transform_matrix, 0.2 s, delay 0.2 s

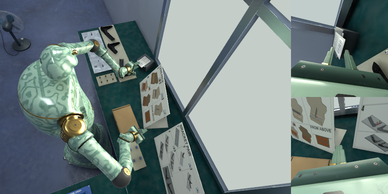R 441 -253 930, 79 21 -57, 25 -97 -1, 0. L 612 334 889, 87 37 -32, -29 -13 -95, 32. Base. Camera 174 -616 2177, 26 43 -87, 92 -38 9
right matrix: 0.552 0.255 0.794 0.441 0.139 -0.967 0.214 -0.253 0.822 -0.008 -0.569 0.930; gripper: 0.000
left matrix: 0.390 -0.294 0.873 0.612 -0.921 -0.126 0.369 0.334 0.002 -0.947 -0.320 0.889; gripper: 0.032
base: 0.000 0.000 0.000

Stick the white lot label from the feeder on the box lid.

right matrix: 0.552 0.255 0.794 0.440 0.139 -0.967 0.214 -0.253 0.823 -0.008 -0.569 0.930
left matrix: 0.389 -0.301 0.870 0.629 -0.921 -0.127 0.368 0.340 -0.001 -0.945 -0.327 0.883; gripper: 0.027
